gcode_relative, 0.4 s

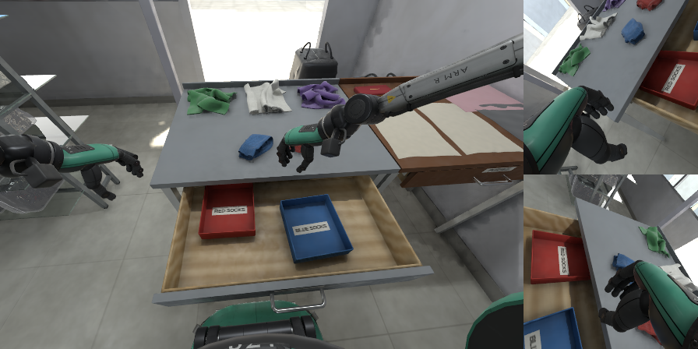R 476 -124 894, -1 2 -100, 64 77 1, 27, tips 15 26 124, 21 68 125, 4 68 125, -13 69 121, -28 70 109. L 440 295 903, 0 0 -100, -87 50 0, 60, tips 15 -10 125, 21 -84 125, 4 -84 125, -12 -85 121, -28 -87 109. Base. Head -5 42. Camera 147 -7 1265, 63 -6 -77, -9 -100 1

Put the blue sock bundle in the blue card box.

T2 G91 G1 X0.0 Y0.0 Z0.0 A0.0 B0.0 C0.0 S59.8
M100 (base) 3.3 -8.0 0.0
